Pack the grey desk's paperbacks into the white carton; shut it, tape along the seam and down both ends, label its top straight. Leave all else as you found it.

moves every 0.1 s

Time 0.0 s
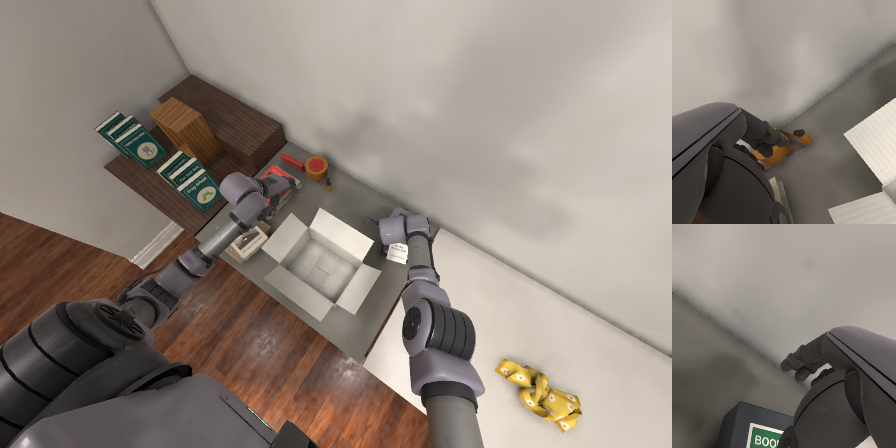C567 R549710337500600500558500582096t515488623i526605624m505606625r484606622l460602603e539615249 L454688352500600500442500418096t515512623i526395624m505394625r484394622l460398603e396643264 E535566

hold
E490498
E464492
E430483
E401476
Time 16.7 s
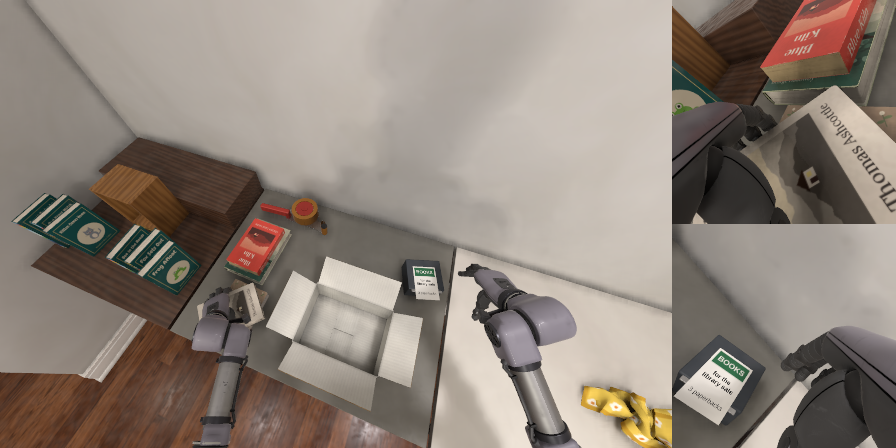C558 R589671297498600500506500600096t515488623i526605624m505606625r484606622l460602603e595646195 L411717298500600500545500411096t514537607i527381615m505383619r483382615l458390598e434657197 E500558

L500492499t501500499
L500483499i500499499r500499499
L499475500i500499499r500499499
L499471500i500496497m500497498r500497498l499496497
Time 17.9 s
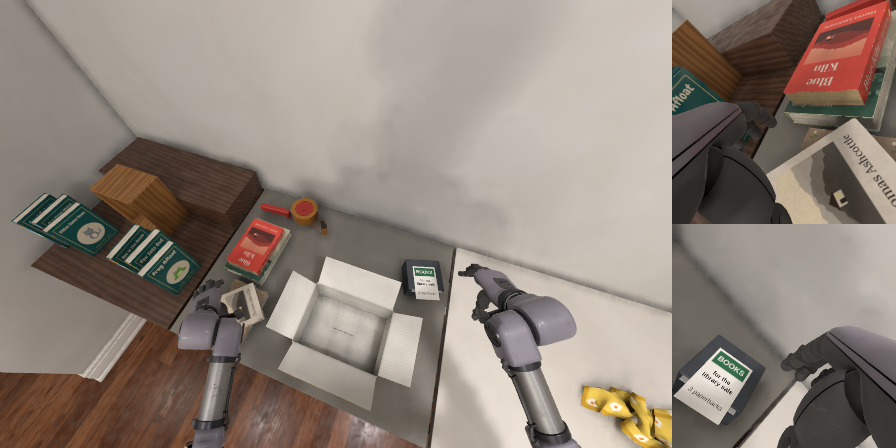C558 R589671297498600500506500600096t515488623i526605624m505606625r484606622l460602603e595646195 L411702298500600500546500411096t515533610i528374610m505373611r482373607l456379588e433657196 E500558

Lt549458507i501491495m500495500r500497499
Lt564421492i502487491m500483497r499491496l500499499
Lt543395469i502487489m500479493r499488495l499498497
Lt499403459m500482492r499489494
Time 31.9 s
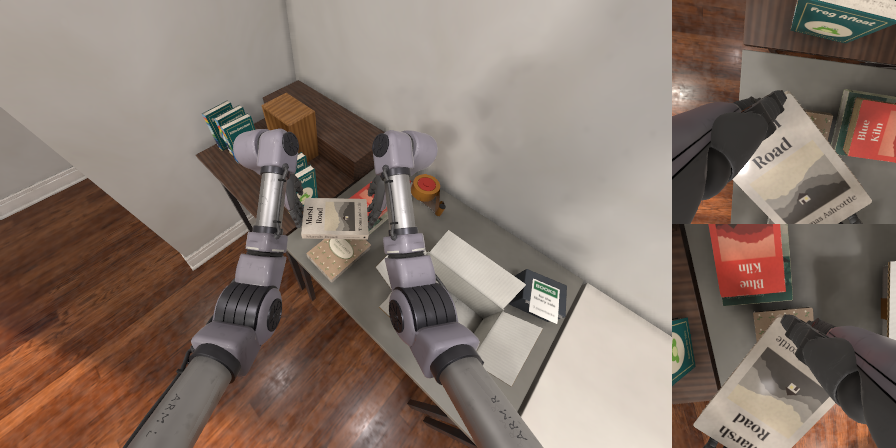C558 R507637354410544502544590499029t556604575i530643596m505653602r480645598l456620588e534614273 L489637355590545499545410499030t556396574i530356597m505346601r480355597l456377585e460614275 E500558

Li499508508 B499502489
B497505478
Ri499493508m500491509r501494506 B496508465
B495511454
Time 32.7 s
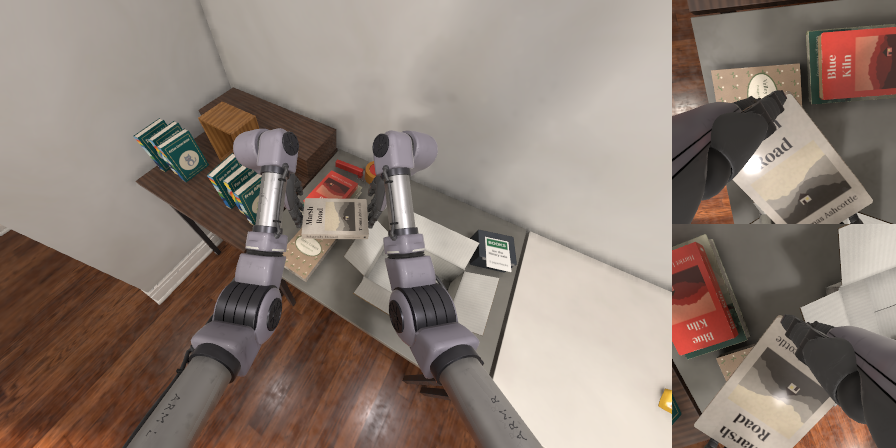C558 R508637354410544502544590499030t556604575i530643597m505653602r480645597l456620588e533614275 L489637355589545498545411499029t556396574i530357597m505347602r480355598l456377585e459613275 E500558

Ri499493507 Lr501507507 B491520418
Rm500491510 Lr501506506 B491520415
Ri499492508 B491520417
Lm500509509r501507507 B492519419
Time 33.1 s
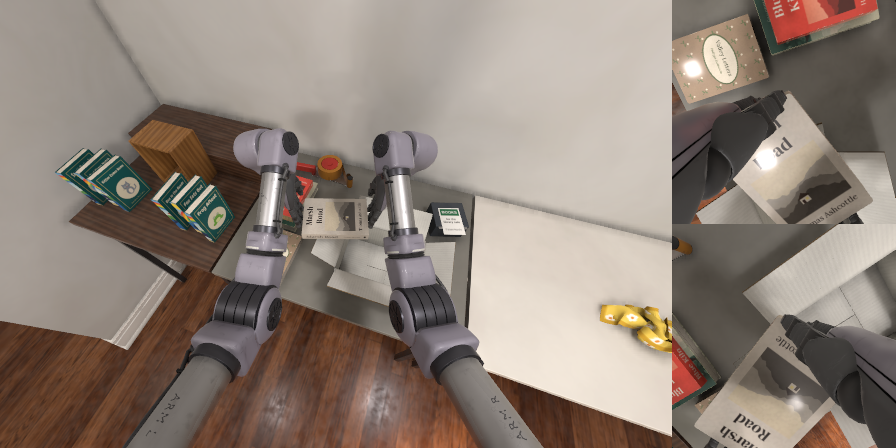C558 R508637354410544502544590499030t556604575i530643597m505654602r480645597l456620588e533614275 L489637355589545498545410499030t556396574i530357597m505346602r480355598l456377585e459613275 E500558

Ri499493508m500492509 B492519422
Rm500492508 B492517427
Lm500508507 B493515437
Ri499494506m500491509 B494513445
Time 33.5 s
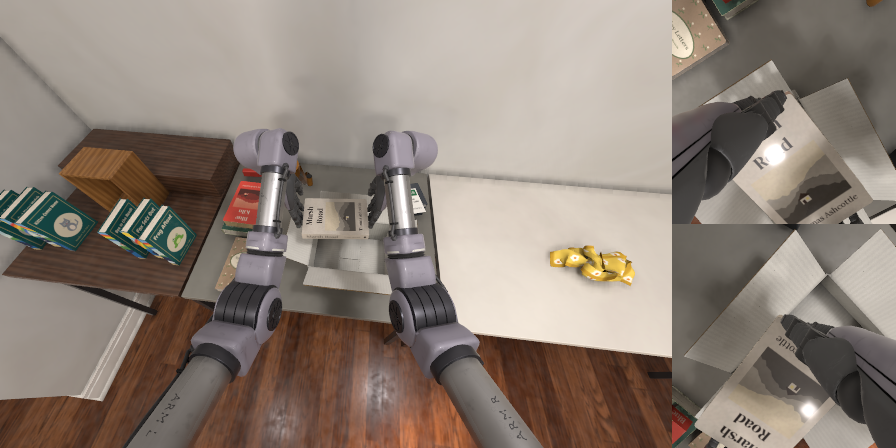C558 R508637354410544502544590499030t556604575i530644596m505654601r480645597l456621588e533614274 L489637355589545498545411499029t556396574i530357597m505347602r480356598l456377585e459613275 E500558

Ri499494507 Lm500508508r501506506 B495511455
Ri499494506m500490510 Lm500509509 B496508465
B497505478
Ri499493507r501493507 Li499506507m500508509 B498502490
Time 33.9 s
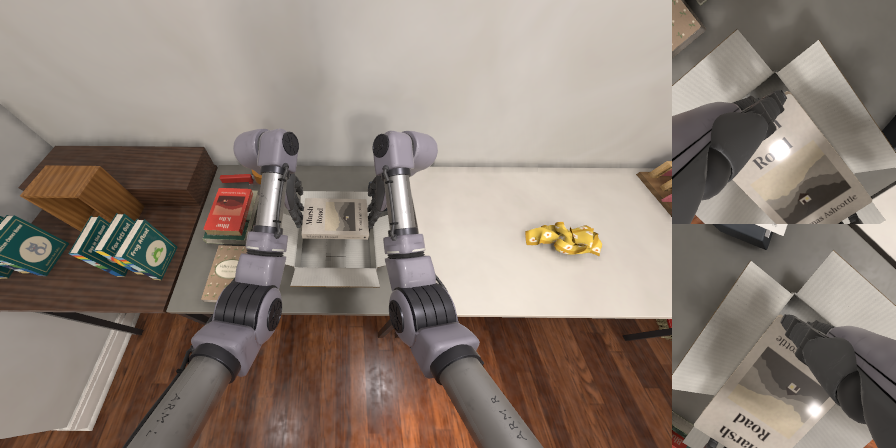C558 R508637354410544502544590499030t556604575i530644596m505654601r480645597l456621587e534614274 L489637355589545498545410499029t556396574i530357597m505347602r480356598l456377585e460613275 E500558

Ri499492508
hold
hold
Li499506507
hold
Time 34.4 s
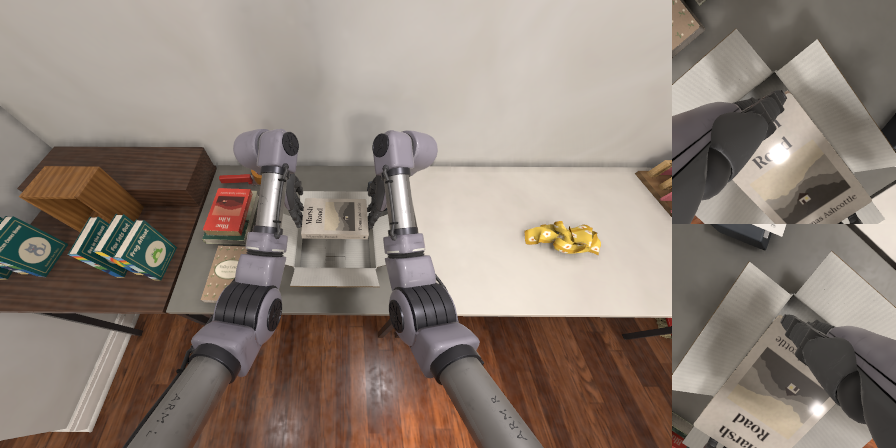C558 R507637354410544502544590499029t556604575i530643597m505653602r480644598l456621587e534614273 L489637355589545499545410499030t556396574i530356596m505346601r480355597l456377585e460614275 E500558

Li499505506m500509509
Li499507507r501507508
hold
hold
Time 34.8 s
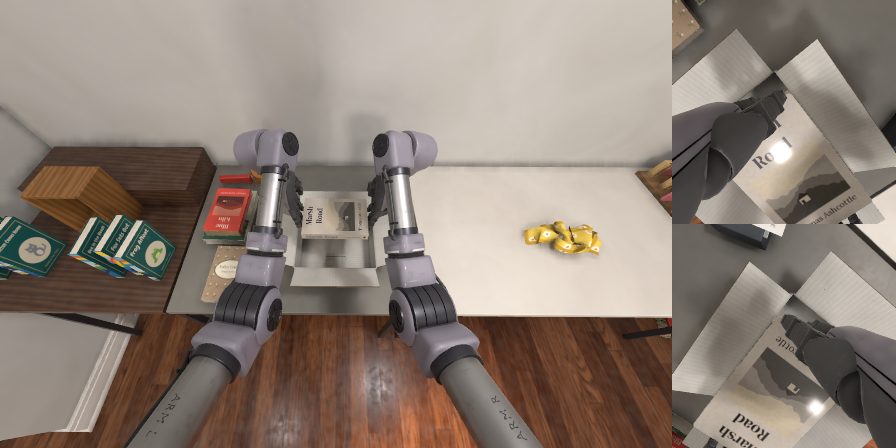C558 R508637354410544502544590499029t556604575i530643597m505653602r480644598l456621587e534614273 L489637355589545499545411499030t556396574i530356597m505346601r480355597l456377585e460614275 E500558

R491510495 L510510495m500509509
R492522490 L509522490i499507507
R493532485m500491509 L509533485m500509509
R492534485 L508534485
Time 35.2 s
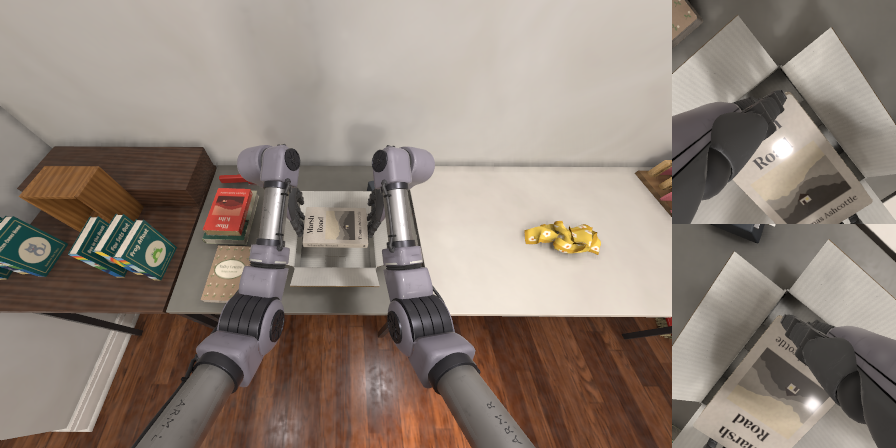C558 R508647350410544502544590499029t556604575i530643597m505653602r480644598l456621587e534620270 L489647351590544498544410499029t556396574i530357597m505347602r480356598l456377585e461619271 E500558

R491533488501500504500 L509534488500501496500r501506506
R490533489500500503500 L509534490500501497500
R488533493500500500500 L512534493500500500500
R486534497500500498500 L514534497500500502500
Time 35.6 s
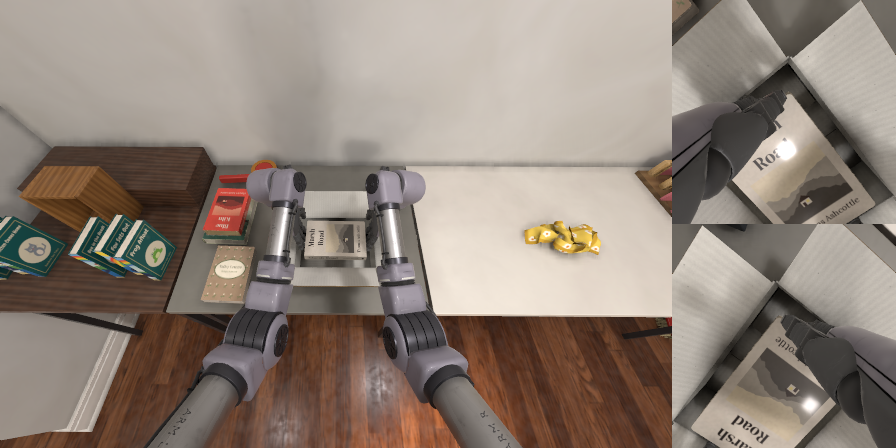C558 R507661347412548502548588499029t556604575i530643597m505653603r480644598l456621587e533626264 L490661347588548498548412499029t556396574i530357597m505347603r480356598l456377585e462625266 E500558

R484534500500500496500m500492508r501495506l500500499 L516534499500500504500
R484533500500500495500 L516533500500500505500
R484531499500500496500r501495506 L516531499501500504500
R485530499500500498500m500493507l500500499 L514530499501500502500m500507507
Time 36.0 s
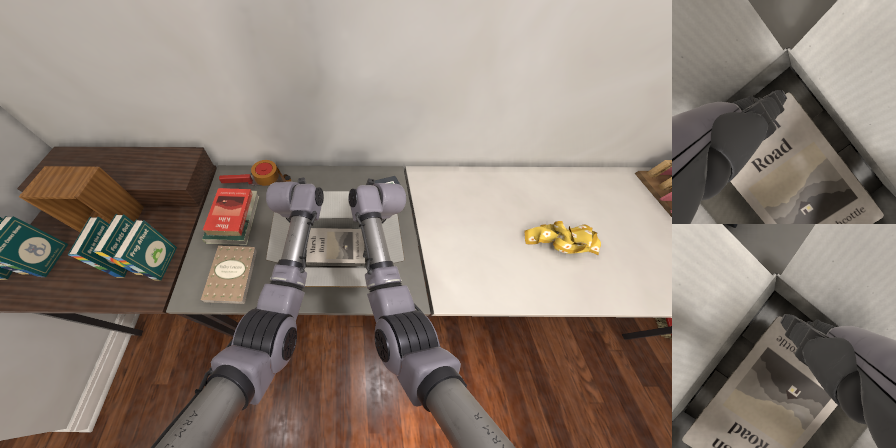C558 R505675347419558501558581499029t556604575i530643596m505652603r480645598l457619590e529625264 L492675347581558498558419498029t556396574i530357597m505347603r480355598l456377585e466625265 E500558

R487526499500500500500r501496505l499503496 L513526499500499500500r501505506
R488523500500500501500 L512523500500499499500
R488521500500501502500 L511521500500500498500r501506506
R488520500500501502500m500493507 L511521500500500498500m500507507r501504505
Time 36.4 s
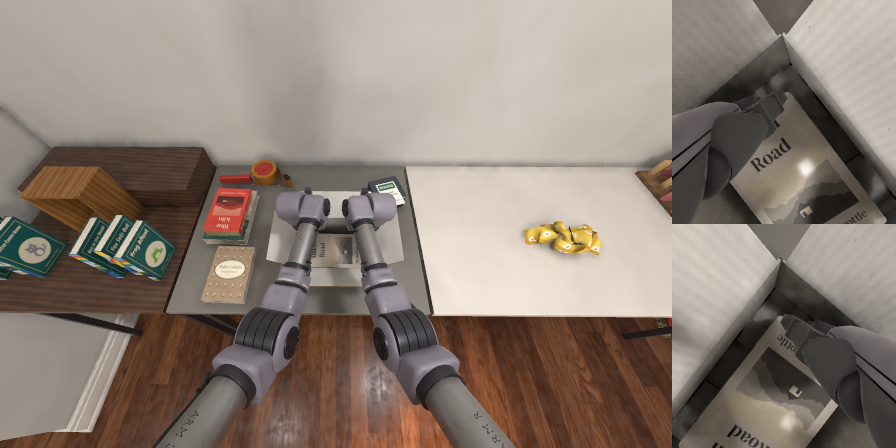C558 R504684347421562501562579499029t556604575i530644596m505653603r480645597l456619589e528624264 L493684347579562498562421498029t556396574i530356596m505347602r480355597l456377585e467624265 E500558

R489518499501500502500 L510518499500500498500r501505505
R489514500i499492509m500494506 L511515499
R490509499500500503500r501495505 L510509499500500497500i499508509m500507507
R491503500 Lr501507506
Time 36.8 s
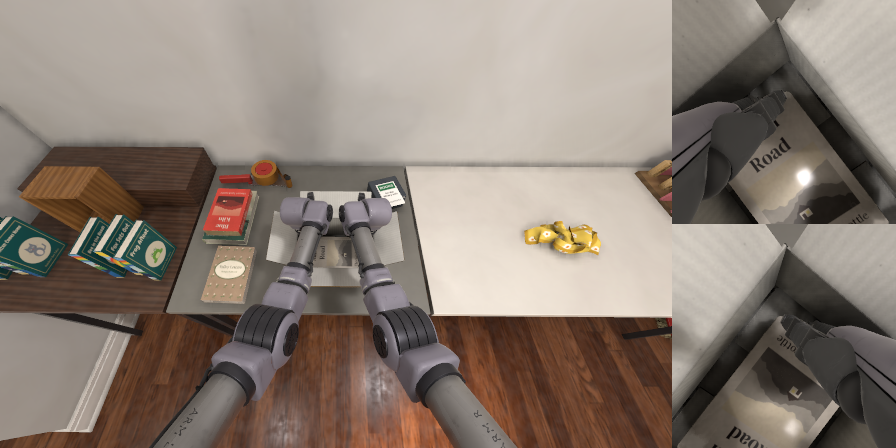C558 R504689347423564501564577499029t556604575i530644597m505652603r480645598l456619589e528623265 L493690347577564498564423498030t556396574i530356596m505347602r480355597l456377585e467622267 E500558

R495501499r501496504 L505500499r501507507
R499500499m500495505r501496504 L500500499m500506507
R503500499m500496504 L496499500i499508509
R505500499i499493507r500497502 L495499500i499507507
